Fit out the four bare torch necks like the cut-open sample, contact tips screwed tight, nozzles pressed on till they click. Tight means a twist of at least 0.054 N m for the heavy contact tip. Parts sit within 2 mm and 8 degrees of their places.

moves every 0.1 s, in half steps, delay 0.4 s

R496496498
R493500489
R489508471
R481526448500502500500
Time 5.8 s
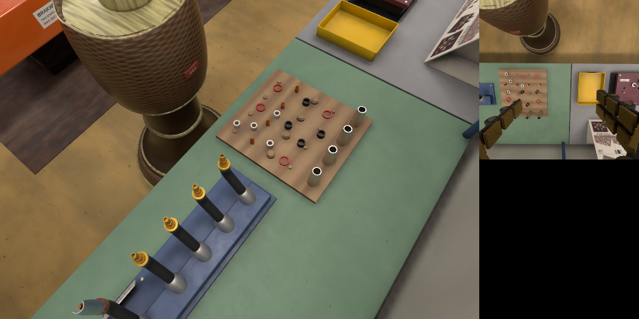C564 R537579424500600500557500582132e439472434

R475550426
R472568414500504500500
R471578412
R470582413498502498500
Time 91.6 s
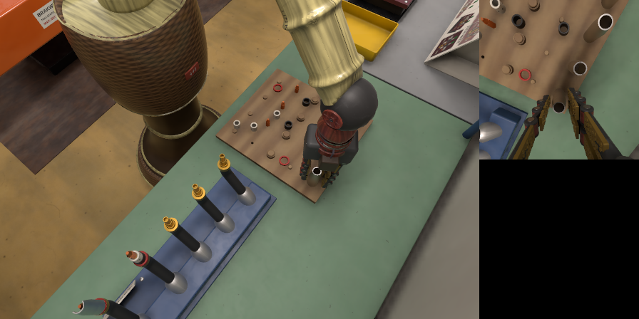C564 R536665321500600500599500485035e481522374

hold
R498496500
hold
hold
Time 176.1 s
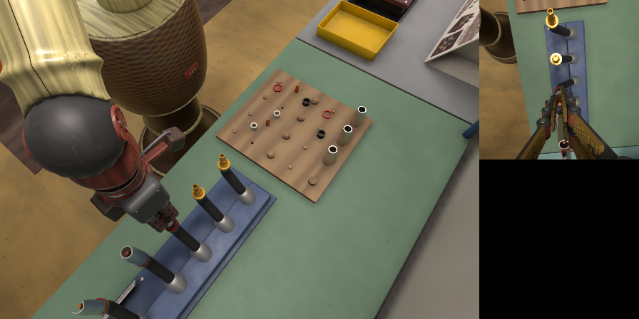C564 R460627287500600500568500427006e437498371

R500496502500594500500
R500496502500574502500
R500496502500554502500
R500496502498538500500
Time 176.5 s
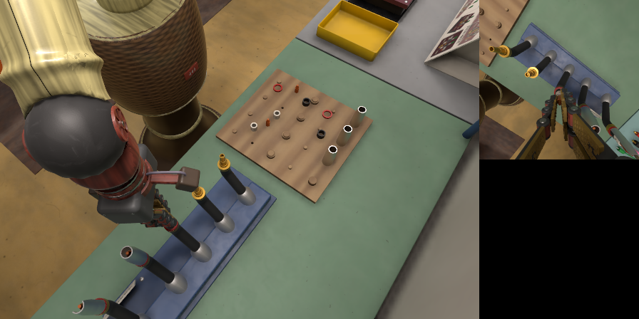C564 R460627287500600500484500401006e437498371

R500496502498522500500
R500496502500496500500
hold
hold
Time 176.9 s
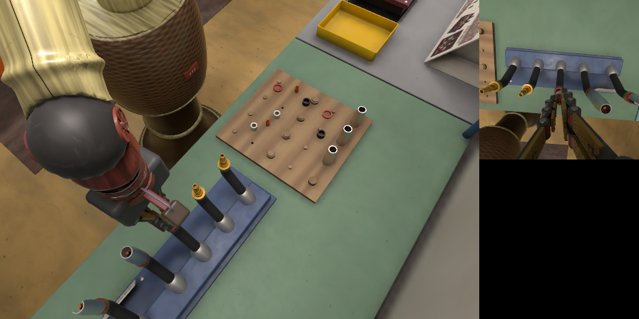C564 R460627287500600501446500416006e437499371

hold
hold
R498496500498510500500
R498498498498520500500
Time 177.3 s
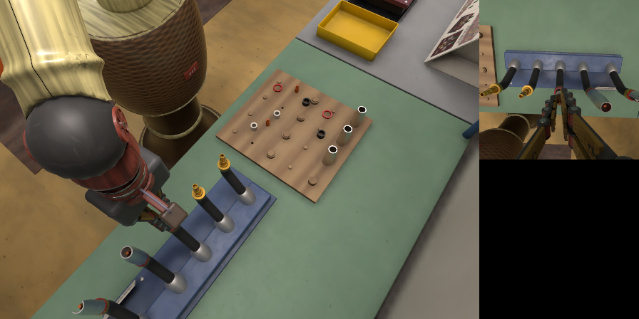C564 R460627287500600501445500416006e437499371

R498498498498524500500
R498496502500496500500
hold
hold
hold
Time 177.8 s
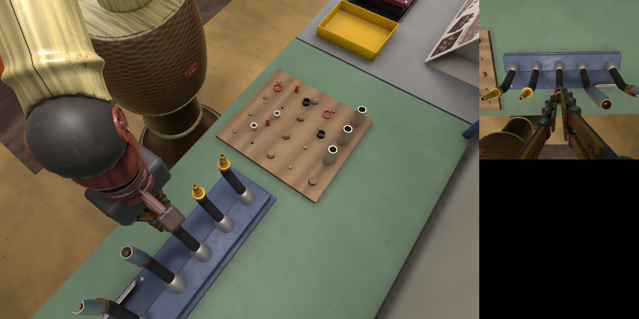C564 R460627287500600500437500422007e437499371

hold
R498496502498500500514
hold
hold
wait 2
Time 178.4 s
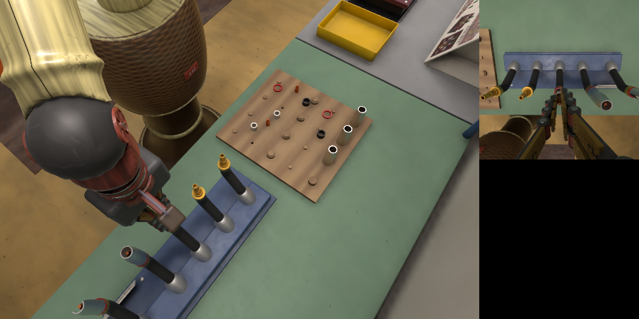C564 R460627287500600501442501419006e437499371

hold
hold
hold
hold
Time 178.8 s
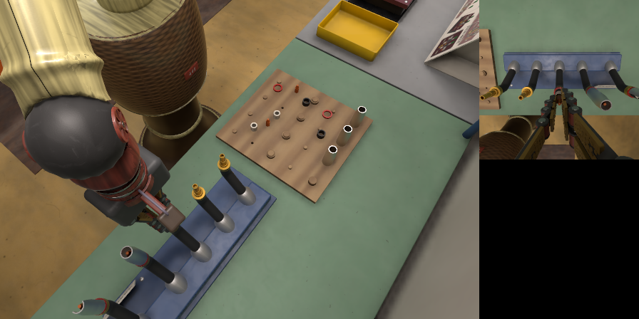C564 R460627287500600500442500419011e437499371

hold
R500474504
R505454508498496500500
R532446521498478500500
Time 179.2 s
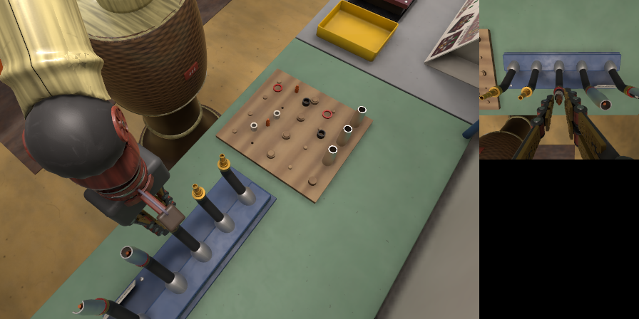C564 R460627287500600500442500419021e437498371

R564460540500458500514
R593482551500442500500
R606506560502432500500
R609518564502426500500
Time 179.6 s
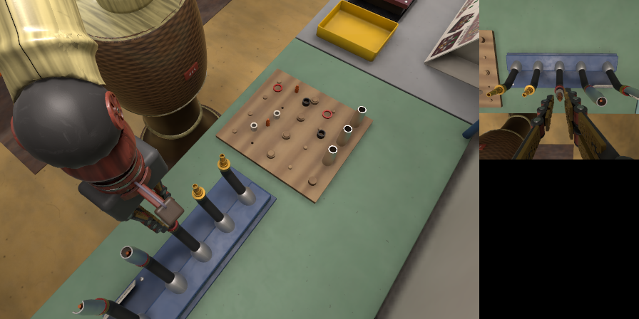C564 R461621287500600499444499417021e436496373

R606522562500422500500
R606524562500416500500
R606528562500414500500
R606534562502414498500
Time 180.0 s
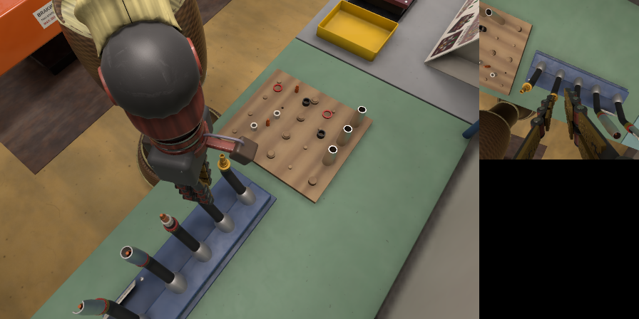C564 R484620300500600500492500400022e446494380

R606538562502414498500
R604540560502416498500
R602542561500418498500
R600548559500422498500
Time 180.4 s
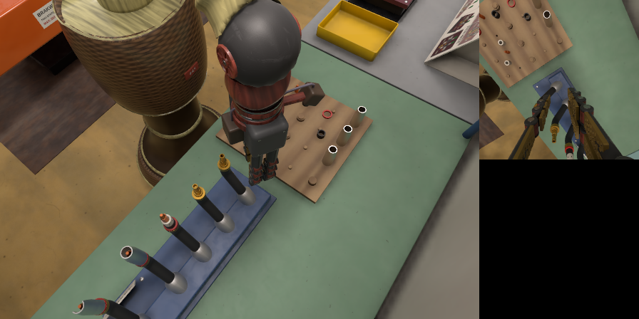C564 R504625311499600499545500411035e454496383

R600552557500428498500
R589560552502436498500
R576562543502446498500
R551556527500468498500
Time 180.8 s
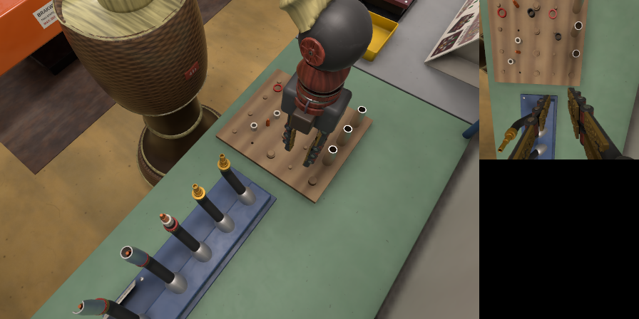C564 R529636325499600499591500459035e470503385

R525544514
R505522506
R498506500
hold
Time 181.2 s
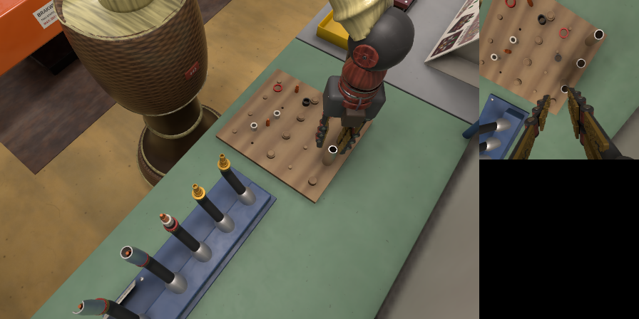C564 R545647334499600500600501494035e480510386

hold
hold
hold
R498496498
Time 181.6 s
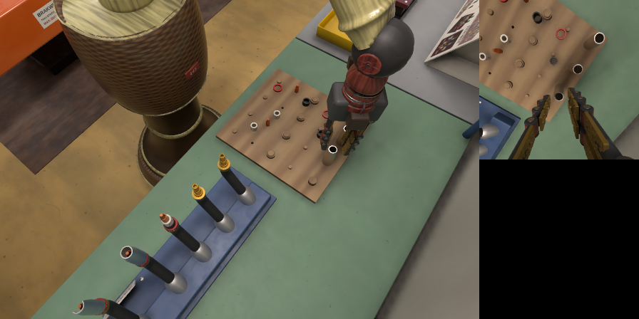C564 R547652335500600499600500496035e483514385

R496498496
hold
hold
hold
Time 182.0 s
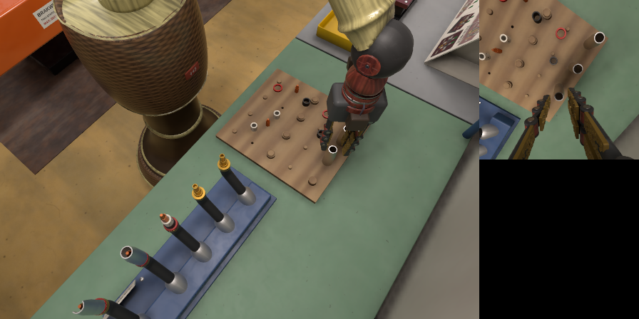C564 R547652335500600499600500496035e483514385

R498498502
R500504504
R500516504
R498528502
R498544500
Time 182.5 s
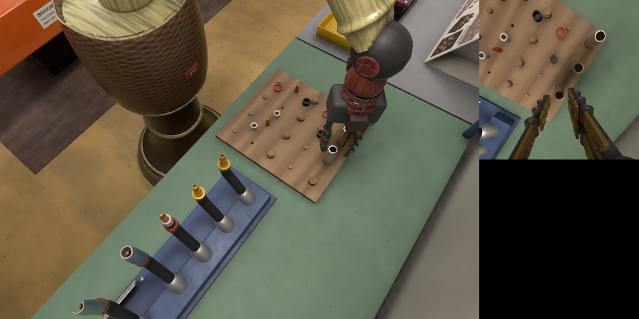C564 R546653334500600499600500495035e483514385

R498552500
R496544500
R496526500
R498510500500500498500
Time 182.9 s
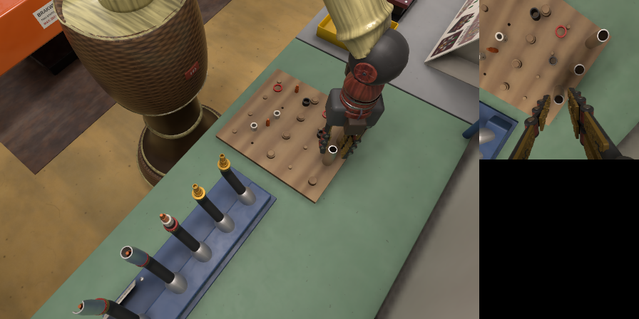C564 R547657335500600499600500495035e485517384

hold
hold
R498496500500500500477
hold
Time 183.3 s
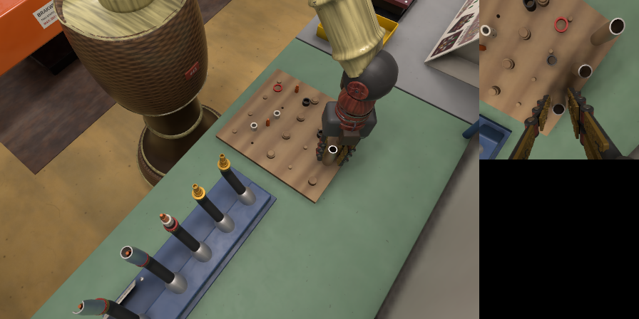C564 R547666335500600499600500495035e488522382

hold
hold
hold
hold
hold
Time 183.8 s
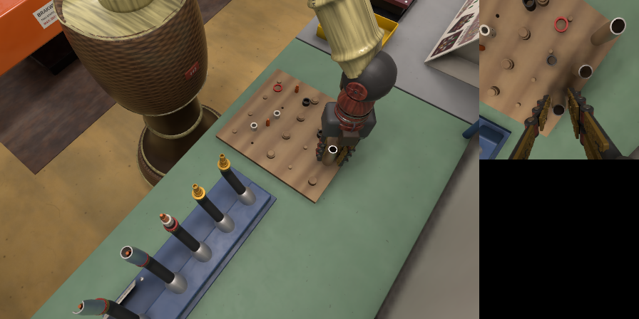C564 R547666335500600500600500495033e488523382

hold
hold
hold
hold
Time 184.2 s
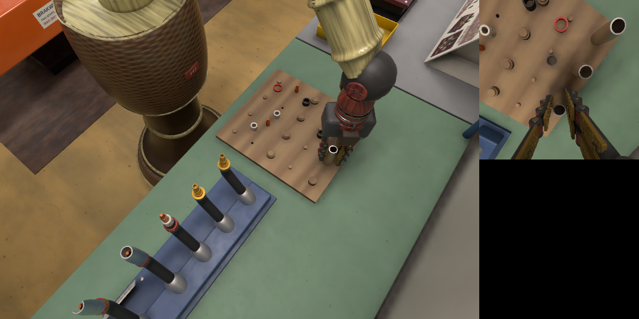C564 R547666335500600500600500495024e488523382

hold
R496474500500480500500
R492448497500460500500
R470422483500448500500
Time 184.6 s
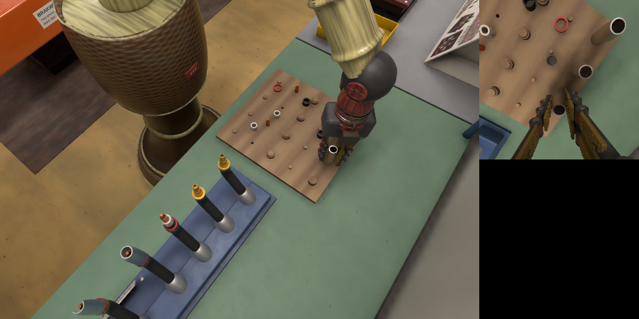C564 R547666335500600500600500495024e488523382

R443412471502442500500
R422410457502438500500
R409416448500434502500
R402426445500428502500
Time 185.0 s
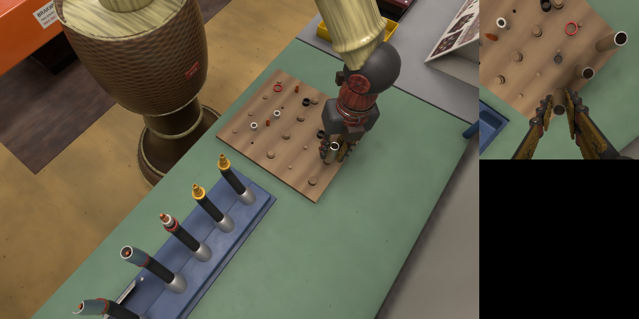C564 R544658334500600499598500520024e484516383

R400432445500426502500
R398436443500424502500
R396438444500424502500
R394440442498424502500
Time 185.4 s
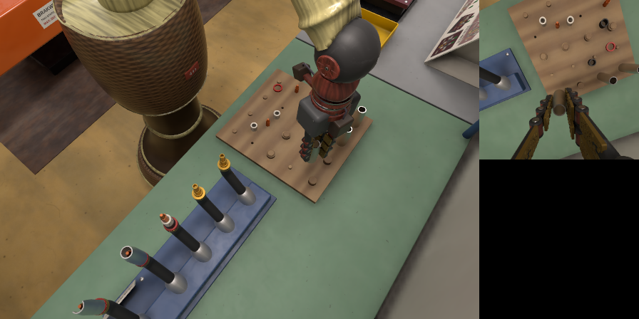C564 R527640324501600500577499563024e469504383

R394442442498424502500
R394446442498426502500
R392450442500430502500
R390452440500436502500
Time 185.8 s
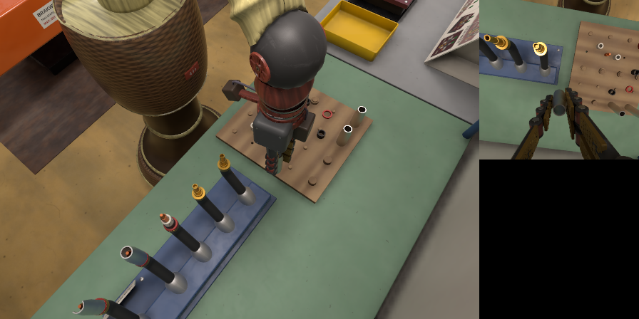C564 R505628312501600500532500595024e456497382

R392454440498440502500
R394462442498446502500
R401472449498454502500
R424490461498472502500
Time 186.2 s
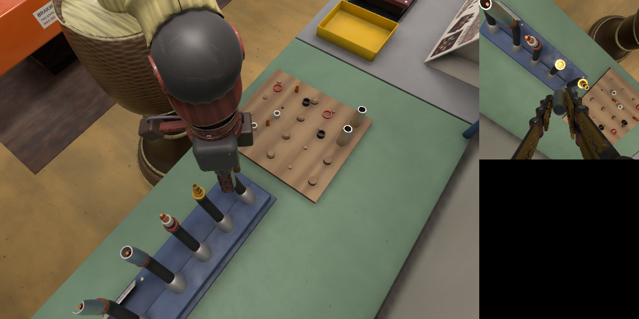C564 R483617299501600501481500598024e444493380

R451502475
R477506490
hold
hold
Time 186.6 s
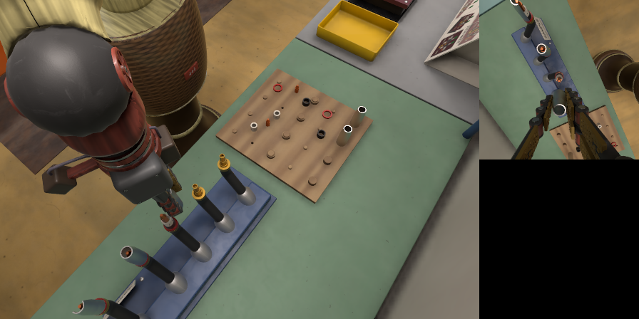C564 R464612289501600500452501588024e437493378

hold
hold
hold
hold
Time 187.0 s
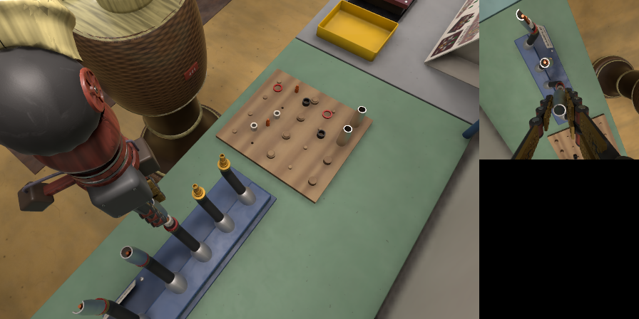C564 R460613286500600500450500587024e435494376

R500496504
hold
hold
hold
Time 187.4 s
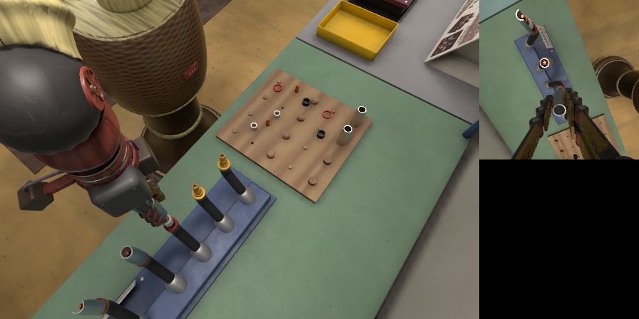C564 R460614286500600500451500587024e435494376

R501498506
R501502506
R501512506
R498522504
R498536504
R498540502
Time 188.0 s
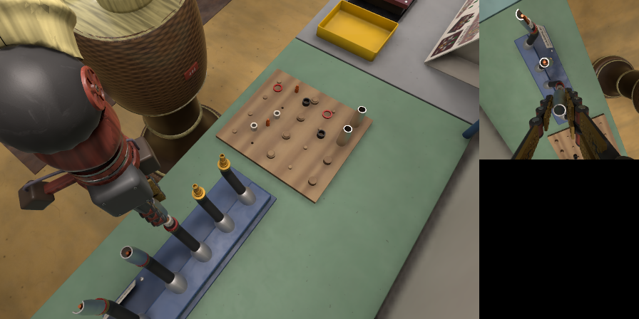C564 R460614286500600500451500587024e435494376

R500538504
R500528504
R500514504
hold
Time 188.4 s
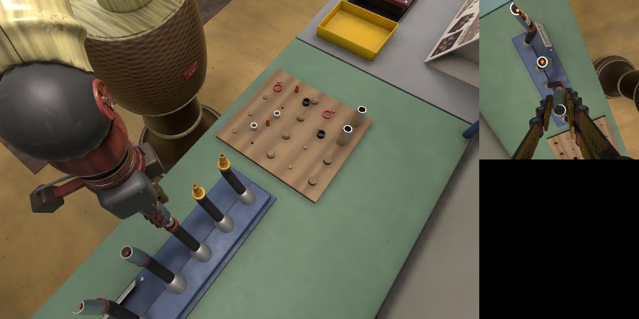C564 R460620287500600500451500587024e436496373

hold
hold
hold
R498498502
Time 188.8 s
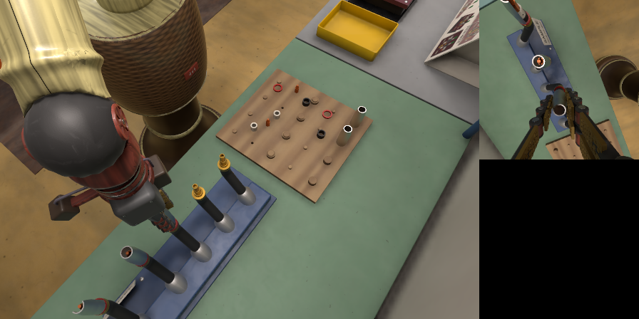C564 R460626287500600500451500587024e437498371

R498502502
R498506504
R500506502500498500500
R500508504
R498512504
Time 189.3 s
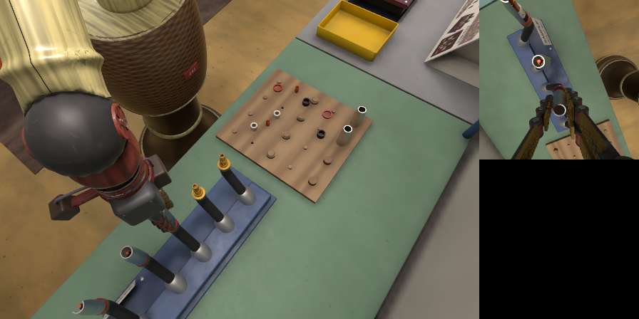C564 R460626287500600500451500587024e437498371

R498512504
R498510504
R498512504
R499516506
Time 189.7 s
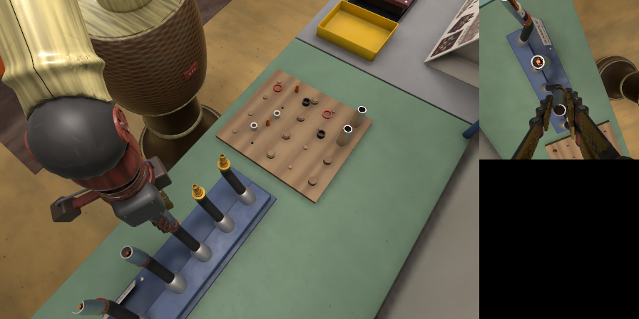C564 R460627287500600500450500586024e437499371

R499518506
R499522506
R499522506
hold
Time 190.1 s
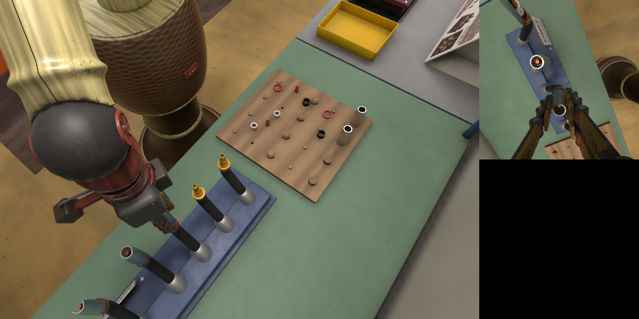C564 R460629287500600500450500586024e437500370

hold
R498500504
R498492504
R498490502
